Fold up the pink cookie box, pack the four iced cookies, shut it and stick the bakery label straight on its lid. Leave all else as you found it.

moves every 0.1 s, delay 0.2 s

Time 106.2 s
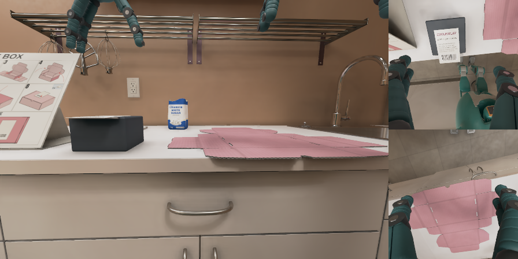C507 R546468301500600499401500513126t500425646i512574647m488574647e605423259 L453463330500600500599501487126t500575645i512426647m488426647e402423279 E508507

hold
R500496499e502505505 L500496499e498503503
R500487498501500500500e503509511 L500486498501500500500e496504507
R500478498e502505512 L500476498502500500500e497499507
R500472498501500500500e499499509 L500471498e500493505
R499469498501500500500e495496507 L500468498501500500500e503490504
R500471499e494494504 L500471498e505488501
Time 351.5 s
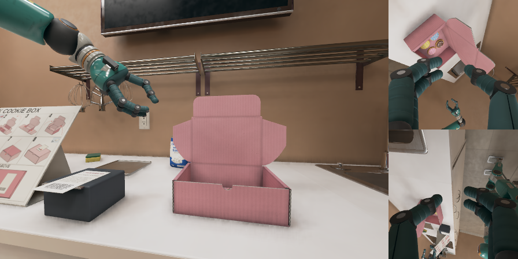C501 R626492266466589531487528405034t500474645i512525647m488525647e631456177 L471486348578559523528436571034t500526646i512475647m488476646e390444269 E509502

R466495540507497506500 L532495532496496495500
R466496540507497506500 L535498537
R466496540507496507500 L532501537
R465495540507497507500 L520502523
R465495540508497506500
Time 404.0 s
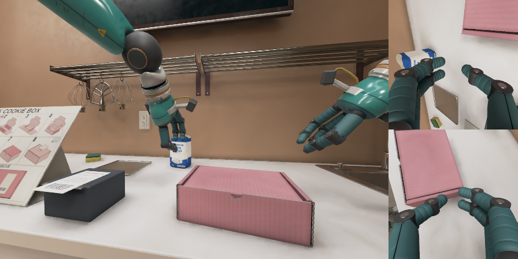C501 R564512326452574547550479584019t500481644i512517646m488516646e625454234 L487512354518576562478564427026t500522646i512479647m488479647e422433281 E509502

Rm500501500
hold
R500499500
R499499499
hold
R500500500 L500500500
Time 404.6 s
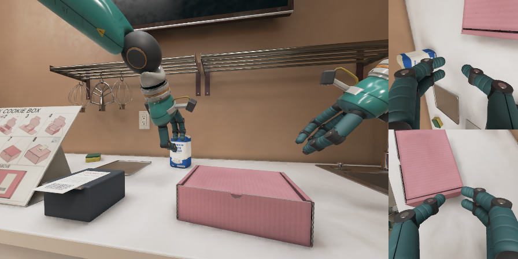C501 R564511326452574547550479584025t500478646i512520647m488520647e625454234 L487512354518577562479564426026t500522646i512479647m488479647e422433281 E509502

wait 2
B500498501
B498493503
B497486505
B495479508
B494474511
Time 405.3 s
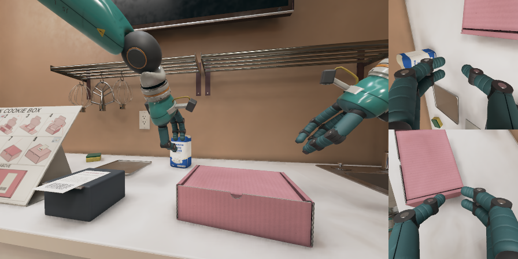C501 R564511326452574547550479584025t500478646i512520647m488520647e626454233 L487512354518577562479564426026t500522646i512479647m488479647e423433280 E509502

B493470512
B492467513
B492466513
B492468513
B493472511
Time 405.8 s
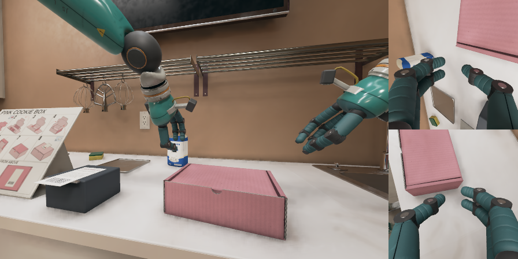C501 R564511326452574547550479584025t500478646i512520647m488520647e626454234 L487512354518577562479564426026t500522646i512479647m488479647e423433280 E509502

B495477509
B496483507
B498490505
hold
hold
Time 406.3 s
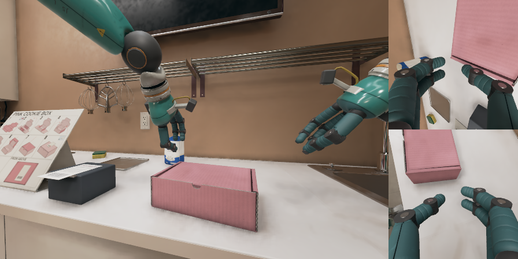C501 R564512326452574547550479584025t500478646i512520647m488520647e625454234 L487512354518577562479564426026t500522646i512479647m488479647e422433281 E509502

hold
hold
hold
hold
E514507
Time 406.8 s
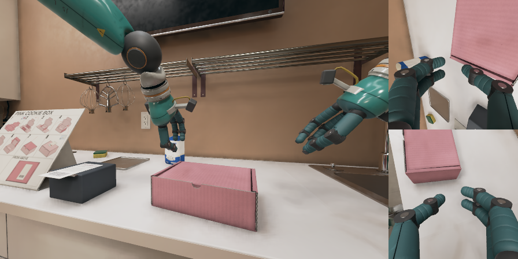C501 R564511326452574547550479584025t500478646i512520647m488520647e625454234 L487512354518577562479564426026t500522646i512479647m488479647e422433281 E509502

E540521
E568536
E582543
E572538
hold
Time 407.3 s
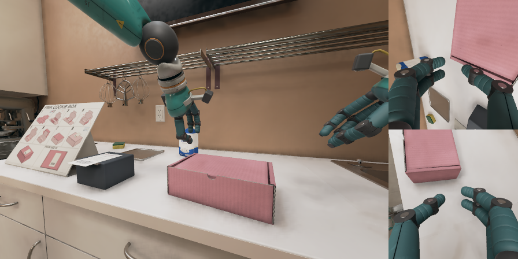C507 R580509313461574554564479574025t500478646i512520647m488520647e624452212 L510510354528577558466564431026t500522646i512479647m488479647e433431293 E519507

hold
hold
hold
hold
hold
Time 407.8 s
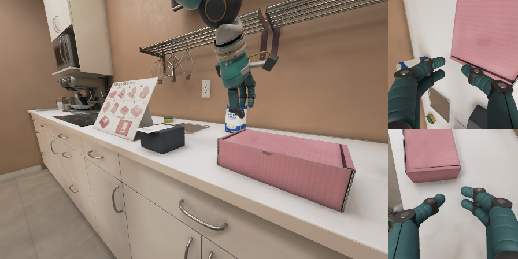C513 R596507295473574561578479560025t500478646i512520647m488520647e618449187 L535507349539577551453564439026t500522646i512479647m488479647e448428306 E531513

hold
L479500499501500499500
L459499497502500498500e453505504
L449498497503500498500e442508502
L449499497503499498500e444509498
L451497496503499498500e442515495
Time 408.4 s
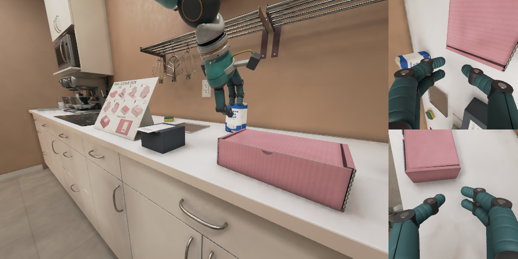C513 R596507295472574561578479560025t500478646i512520647m488520647e618449187 L524507348541575552454566441026t500522646i512479647m488479647e438429306 E531513

L452501496502500498500
L451496498503500497500
L450500497502500498500e443522481
L450499497503499498500
L451498498503499498500
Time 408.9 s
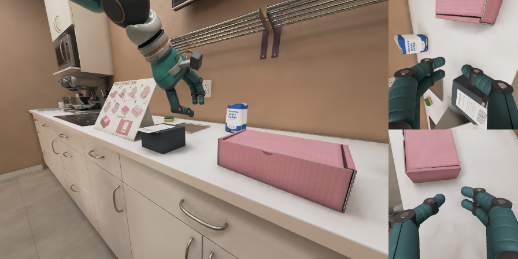C513 R596507295473574561578479560025t500478646i512520647m488520647e618449187 L497506347543570557458571444026t500522646i512479647m488479647e407437302 E531513

L452497498503500498500
L452498497503500498500
L451499497503499498500
L452500498503499498500
L455507500502500498500e471531455
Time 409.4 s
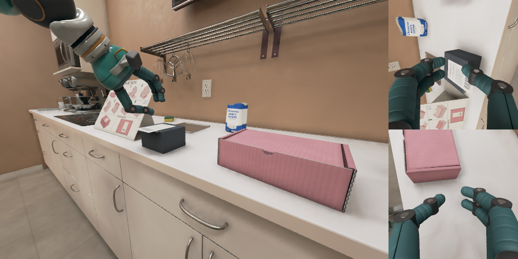C513 R596507295473574561578479560025t500478646i512520647m488520647e618449187 L468505345546565561461576448026t500522646i512479647m488479647e374455280 E531513

L461517502502500498500
L478531506e494504486
L495539507e506487511
L503529505e507488515
Le502495506
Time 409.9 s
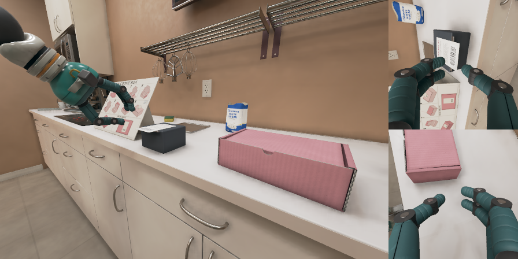C513 R596507295473574561578479560025t500478646i512520647m488520647e619449187 L452517346547562563463579451026t500522646i512479647m488479647e367461268 E531513

hold
hold
hold
hold
L500500501
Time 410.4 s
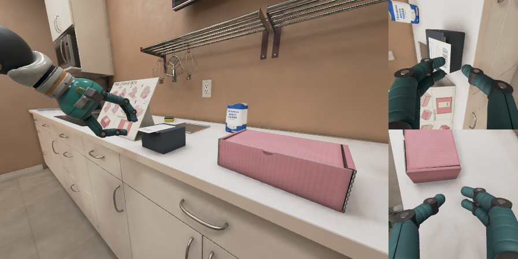C513 R596507295473574561578479560025t500478646i512520647m488520647e618449187 L453520347547562563463579451026t500522646i512479647m488479647e367460269 E531513

L500500501
hold
hold
L503506508
L505512516
L508514520
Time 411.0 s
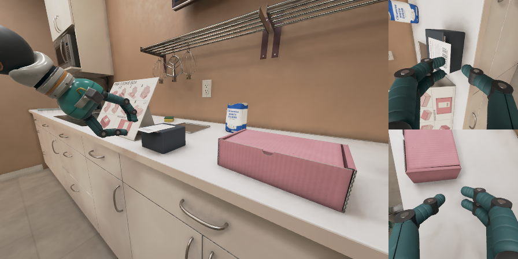C513 R596507295473574561578479560025t500478646i512520647m488520647e618449187 L453521348547562563463579451026t500522646i512479647m488479647e368460271 E531513

L510512520
L512507520
L513502519t500495500i500505500m500505500
L509500511i500506500m500506500
L503498504t500494500i500506500m500506500
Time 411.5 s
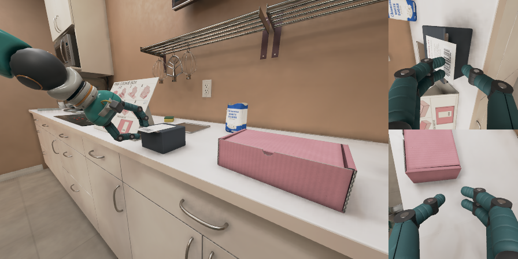C513 R596507295473574561578479560025t500478646i512520647m488520647e618449187 L459526359547561563463579451024t500521646i512480647m488480647e377454285 E531513

L499497500500500500500t500495500i500506500m500506500
L499497500t500495500i500506500m500506500
L500497500t500495500i500506500m500506500
L501497501t500495500i500506500m500506500
L502497502t500495500i500507500m500506500
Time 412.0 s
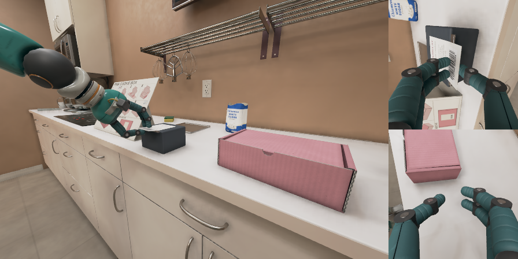C513 R596507295473574561578479560025t500478646i512520647m488520647e618449187 L460524360547562563463579451006t500513646i512489647m488489647e378453285 E531513

L502497503t500495500i500505499m500505499e500501502
L502498503t500498499e500502502
L501500502t500494497i500506497m500506497e500502501
Lt500489494i500510495m500510495
Lt500488494i500510495m500510495
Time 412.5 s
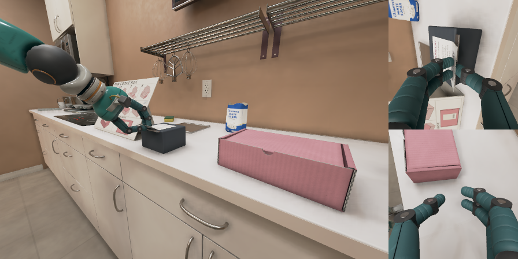C513 R596507295473574561578479560025t500478646i512520647m488520647e619449187 L460523361547562563463579451000t500509645i512494647m488494647e378454286 E531513

Lt500488494
hold
hold
hold
hold
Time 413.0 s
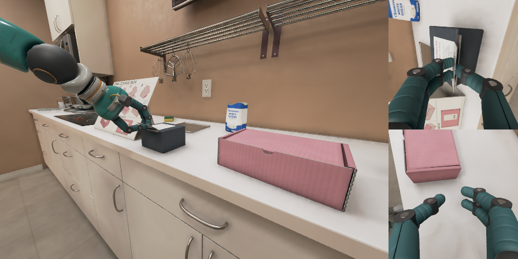C513 R596506295473574561578479560025t500478646i512520647m488520647e619449187 L461522361547561563463579451000t500508645i512495646m488495646e378454286 E531513

L499501499
hold
hold
hold
L493493491
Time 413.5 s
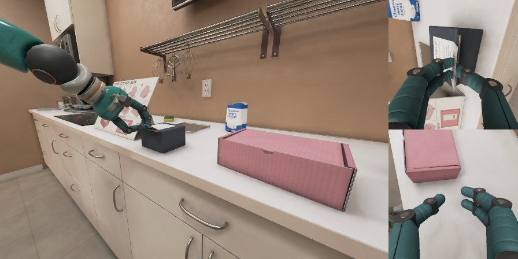C513 R596506295473574561578479560025t500478646i512520647m488520647e618449187 L460523361547561563463579451000t500508645i512495646m488495646e378454285 E531513

L487485483
L486478481
L489474485
L491473488
L491473489
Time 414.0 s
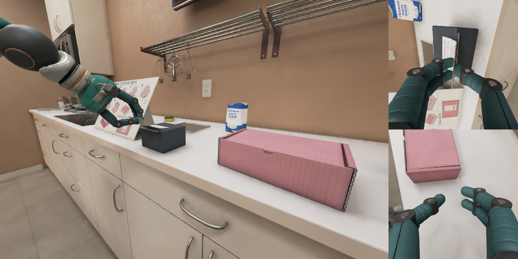C513 R596506295473574561578479560025t500478646i512520647m488520647e619449187 L455514354547562563463579451000t500507644i512495646m488495646e371456275 E531513

L491472489
L492474489
L495483493501500500500
hold
hold
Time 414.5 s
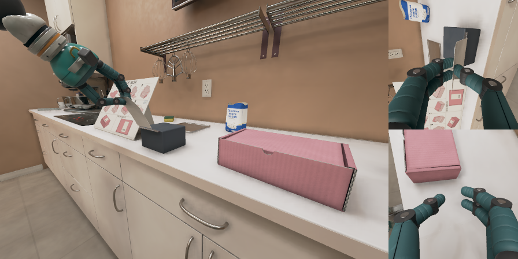C513 R596506295473574561578479560025t500478646i512520647m488520647e619449187 L451501348547562563463579451000t500507644i512495646m488495646e366458264 E531513

hold
hold
hold
R495500506 L520500495500501500500
R490501513 L540500489
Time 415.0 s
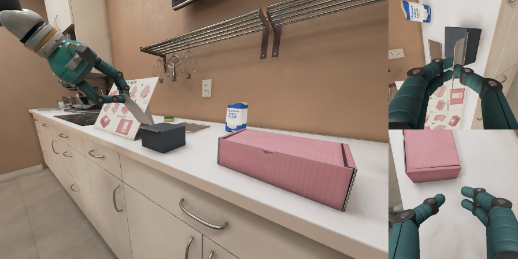C513 R596506295473574561578479560025t500478646i512520647m488520647e619449187 L451501348547562563463579451000t500507644i512495646m488495646e366458264 E531513

R489501516500499500500 L549500488499501500500
R489501516 L549499488499502500500
R488500515500499501500 L548498487
R488500515 L547499486500501500500
R488501515 L548499486500502500500
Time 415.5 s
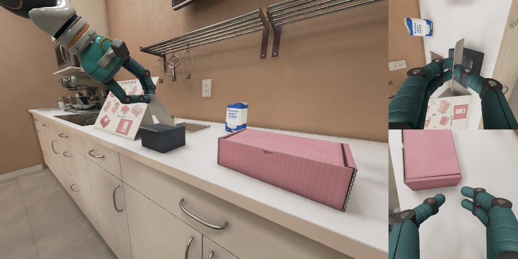C513 R590507302472574561577480561025t500478646i512520647m488520647e617449195 L475501343549562562462579451000t500507644i512495646m488495646e377452283 E531513

R488501515500499500500 L548500488
R489501515 L547499488500501500500e545485534
R489501515 L547499488500501500500e548485530
R489500514 L547498488500502500500e550486525
R488501514500499500500 L548500487
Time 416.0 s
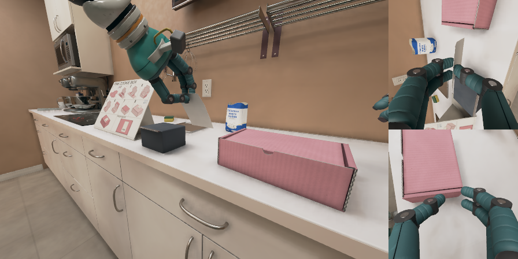C513 R584507311471574560576480562025t500478646i512520647m488520647e615449204 L501500336550562561461579453000t500507644i512495646m488495646e399444302 E531513

R488501515500497500500 L548498487500502500500
R488505514500496501500 L547501488
R488503514500494501500 L547499488500501500500
R488502514500492500500e494507517 L548498488500501500500
R488504513500491500500 L548498488500502500500e551496503
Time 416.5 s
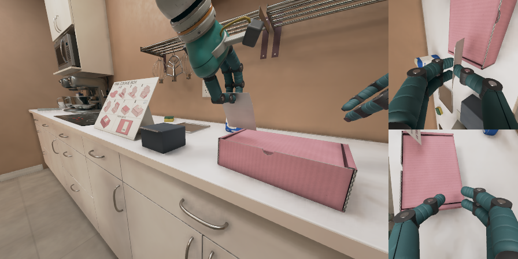C513 R578508318466574558572481566025t500478646i512520647m488520647e612452213 L527500329551562559459578453000t500507644i512495646m488495646e427441311 E531513

R488505513501491500500 L546501488e549497500
R488505513500491500500 L540511487500502499500
R487504514500491500500 L531522488
R487505514500492500500 L513533490
R487505514500491500500 L499539491
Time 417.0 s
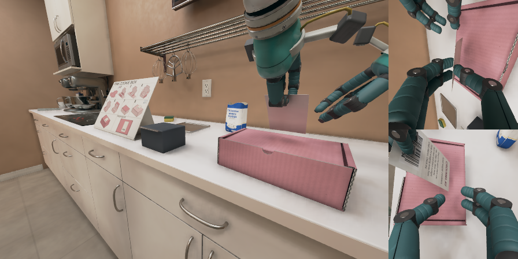C513 R571510325457574552560481578025t500478646i512520647m488520647e608458223 L549503323553562558458579454000t500507644i512495646m488495646e452442313 E531513

R487505513500491500500 L493534493
R488504512501492500500 L494525495
R493503507501495500500 L497512497
L499504498
R500500500
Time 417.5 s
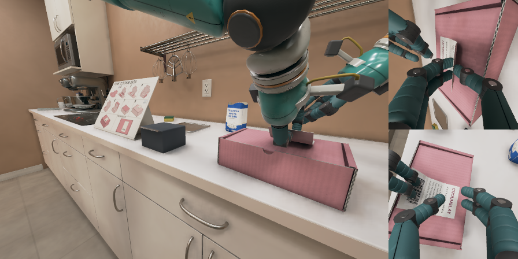C513 R565512331450574545548480585025t500478646i512520647m488520647e603464231 L548518320554561558459579455000t500507644i512495646m488495646e456451315 E531513

L500500500
hold
hold
hold
R500500501 L501499501
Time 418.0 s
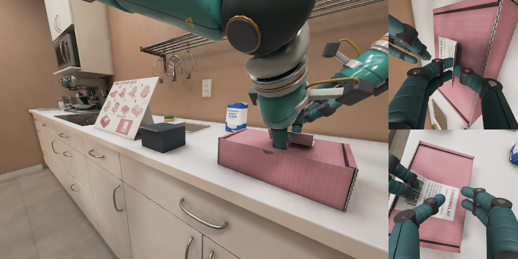C513 R565512332450574545548480585025t500478646i512520647m488520647e603464232 L548518320554562558459579455000t500507644i512495646m488495646e456452316 E531513

hold
hold
hold
R495507498
R490514496
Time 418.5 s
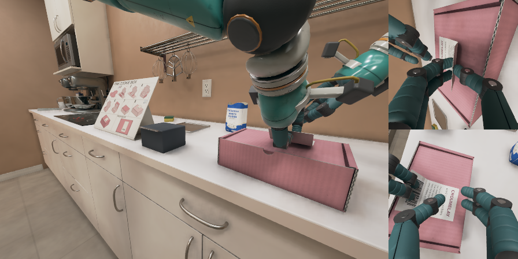C513 R565512332450574545548480585025t500478646i512520647m488520647e603464232 L549518320554562558459579455000t500507644i512495646m488495646e456451316 E531513

R491520496
R495520497500501500500
R497517498
R499511499
R500510499
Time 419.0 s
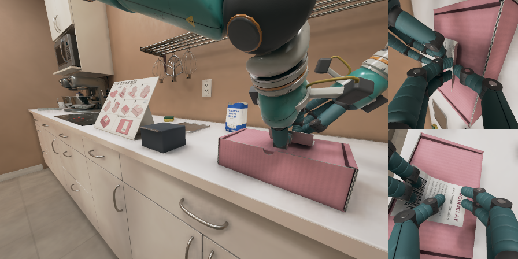C513 R561521330451574546549480585024t500479645i512520647m488520647e604467231 L549518320554562558458579454000t500507644i512495646m488495646e456451316 E531513

R501513500
R501515500
R501517500
Rt500496502
Rt500495502
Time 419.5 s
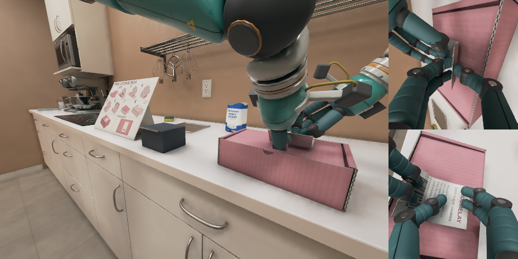C513 R561522330450573546549480585022t500481644i512520647m488521647e604469231 L549519320553562558458579454000t500508645i512495646m488495646e456452316 E531513

Rt500495503
R502516500t500494503
Rt500494503 L501501501500500500500
Rt500493503
hold
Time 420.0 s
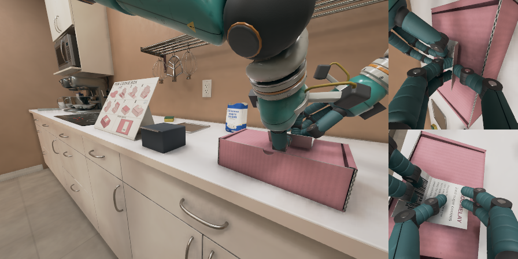C513 R561522330450573546549480585022t500481644i512520647m488521646e604469232 L549520320553562558458578454000t500507644i512495646m488495646e456453316 E531513

Rt500492504 L501498502
Rt500492503
L501501501500500500500
Rt500491503
Rt500491503
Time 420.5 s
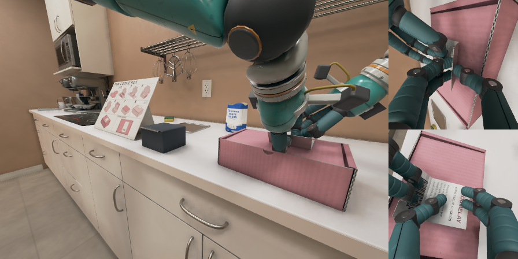C513 R561522331450573547549480585023t500481645i512520647m488520646e604469232 L549520320553562558458578454000t500507644i512495646m488495646e457453316 E531513

R501516500t500490503m500500501
Lt500492497i500507497m500507497
Rt500490503 Lt500497499i500502499m500503499
Rt500490503m500501501 Lt500501500i500499500m500499500
Rt500489503 L501500502t500502500i500498500m500498500
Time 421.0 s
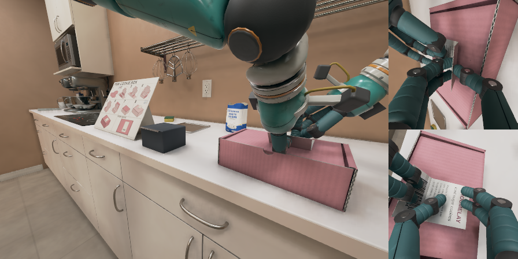C513 R561522331450573547549479585023t500480645i512520647m488520646e604469232 L549520320553562558458578454000t500508645i512495646m488494646e457453316 E531513

Lt500503500i500497500m500497500
Lt500505500i500496500m500495500
Rt500489503m500502501 Lt500509500i500491500m500492500
Lt500510501m500493500
Rt500488503 Lt500510501
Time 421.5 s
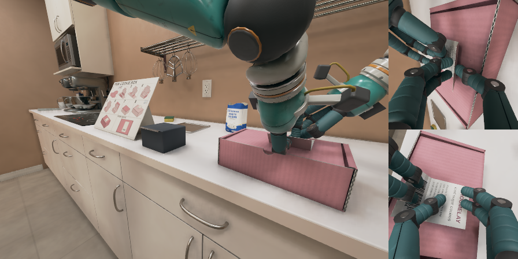C513 R561522331450573547549479585023t500480645i512520647m488519646e604469232 L549520320553562558458578454006t500513644i512490646m488489646e457453316 E531513

Rm500503502 Lt500507501
Lt500505501
hold
L500501501
Rt500488504m500504502 L499497499
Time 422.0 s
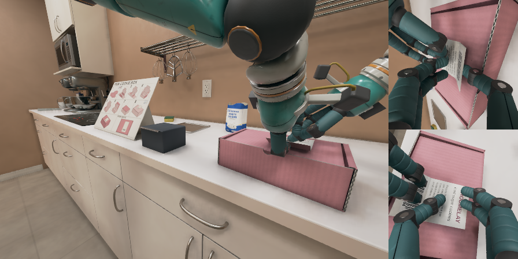C513 R561522331450573547549479585024t500479645i512520647m488519646e604469232 L549520320553562558458578454018t500520645i512484646m488484647e456453316 E531513

Rm500505502 L498494498t500503502
Rt500488503 L497494497
Rm500506501 L497496496t500498500
L497498496500500500500t500496499
Rt500489503 L497498496t500495498
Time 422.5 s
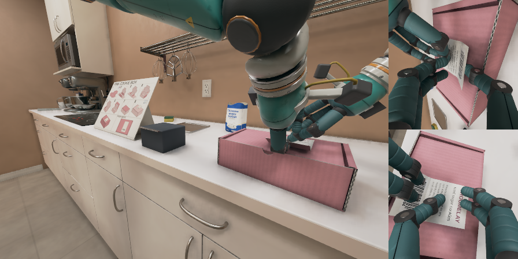C513 R561522331450573547549480585024t500479646i512520647m488519647e604469231 L548519320553562558458579454023t500524647i512484646m488484647e456452316 E531513

Rm500505502 Lt500495498
Rm500502501 L498498497t500495498
Rt500491503 L497498497t500495497
Rt500491502m500501500 Lt500495497
Rt500492502 L498498497t500495497
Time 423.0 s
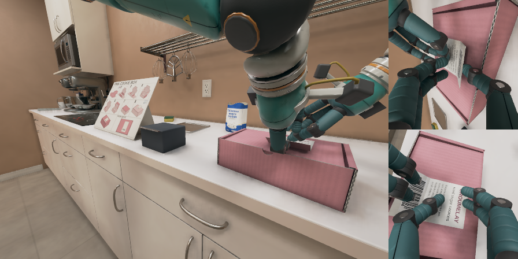C513 R561522331450573546549480585027t500477646i512520647m488522647e604469231 L547518319553562558459579455020t500521647i512484646m488484647e455452316 E531513

Lt500495497
Rt500493502m500499500 L498498497t500495498
Lt500495498
Rt500494502 L498498497
Rm500498500 L497498497t500495498
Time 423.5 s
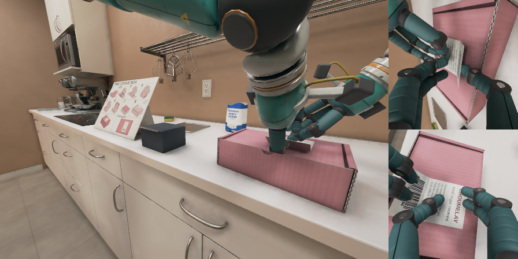C513 R561522331449573546549480585028t500477645i512520647m488523647e604469231 L547518318553562558459579455018t500519645i512484646m488484647e455451316 E531513

Rt500495503
Rm500497500 L498499497
Rt500496502
Rm500496499
hold
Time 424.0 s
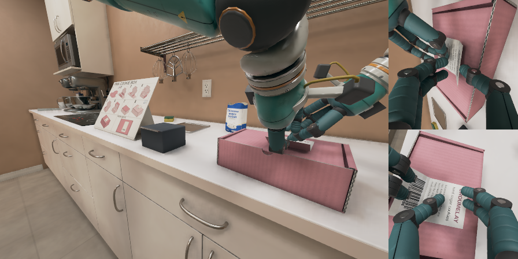C513 R561522331449573546549480585027t500478646i512520647m488523647e604469232 L546518318553562558459579454017t500518645i512484646m488484647e455451316 E531513

Rt500496502m500496499
Rm500496499
Rt500496502m500495499 L499499499
Rt500496502 L499499498t500499500
L499500500t500501501
